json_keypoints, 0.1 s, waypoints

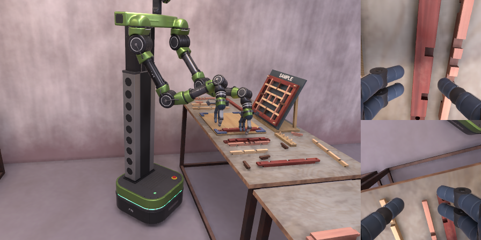R 611 -132 148, 0 0 -100, -60 80 1, 39, tips 0 -29 145, 12 27 147, -12 27 147. L 720 46 64, -1 0 -100, 71 -70 -1, 39, tips 0 29 146, 12 -28 147, -12 -27 146. Base. Camera 1172 -1479 677, -49 80 -34, 84 54 5
{"right": {"points": [611.7, -132.0, 268.3, 628.8, -155.0, 148.1, 593.6, -108.0, 148.5], "thumb": [0.0, -28.6, 145.4], "index": [11.5, 27.2, 146.7], "middle": [-11.5, 27.2, 146.7]}, "left": {"points": [721.6, 45.3, 184.0, 741.5, 24.8, 63.8, 699.4, 66.5, 64.3], "thumb": [0.0, 28.8, 145.5], "index": [11.5, -28.0, 146.7], "middle": [-11.5, -27.2, 146.4]}, "base": [0.0, 0.0, 0.000]}

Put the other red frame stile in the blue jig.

{"right": {"points": [611.7, -131.7, 268.2, 628.9, -154.9, 148.1, 593.6, -107.7, 148.4], "thumb": [0.0, -28.9, 145.4], "index": [11.5, 27.0, 146.6], "middle": [-11.5, 27.0, 146.6]}, "left": {"points": [722.3, 43.7, 184.5, 743.4, 22.3, 64.5, 700.9, 64.7, 64.5], "thumb": [0.0, 28.0, 145.5], "index": [11.5, -28.4, 146.6], "middle": [-11.5, -27.0, 146.4]}, "base": [0.3, -0.1, 0.000]}
